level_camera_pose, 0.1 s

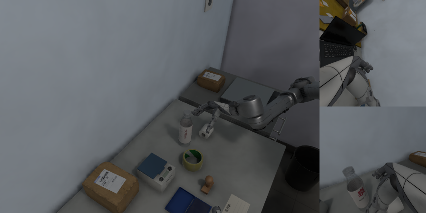R 185 738 755, -67 71 -24, -34 0 94, 104, tips 9 -10 133, 25 112 135, 7 113 135, -11 113 131. L 57 473 183, -40 -2 91, 84 -40 36, 104, tips 9 10 133, 25 -112 135, 7 -113 135, -11 -113 131. Camera 877, 0 65 76, 100 1 0
R546684439433571476466500594104t500500500i500500500m500500500r500500500 L514618296460498591584460536104t500500500i500500500m500500500r500500500

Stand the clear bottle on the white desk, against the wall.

R545686439433571476466500594104t500502501i500498501m500498500r500498500
